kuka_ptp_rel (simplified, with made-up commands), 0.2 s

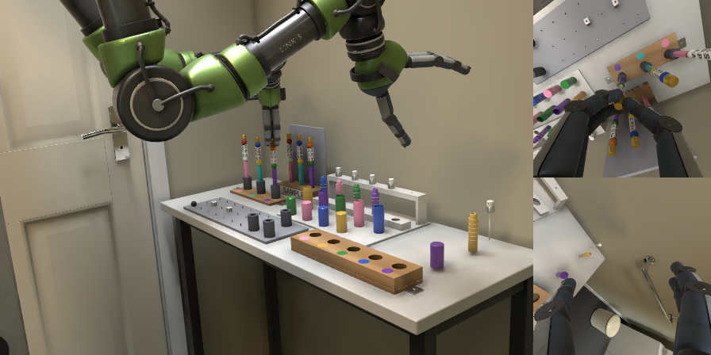R joints 16 2 118 9 -104 13, 578 -349 300, 78 -24 -58, 47 -39 79, 126, tips 0 -75 146, 12 74 147, -12 74 147. L joints -6 25 70 -36 -78 -114, 654 224 168, -1 -1 -100, 53 85 -1, 1, tips 0 9 145, 12 -7 146, -12 -10 147. Torso joints 779. Base. Camera -174 -952 416, 55 80 -24, 81 -58 -7

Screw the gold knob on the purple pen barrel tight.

L: PTP_REL {A1 2.10, A2 -2.58, A3 3.86, A4 12.46, A5 9.10, A6 -24.24}
L: GRIP(0.0)
